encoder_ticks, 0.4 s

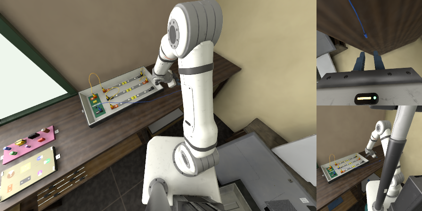R joints -23 29 122 -73 51 -19, 555 30 122, 40 -64 -66, 92 30 26, 23. Torso joints 474. Camera -8 153 686, 53 2 -85, 4 -100 0
1786,2374,3431,1216,2627,1832,23,474

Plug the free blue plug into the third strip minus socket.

1852,2471,3391,1150,2611,1704,23,474
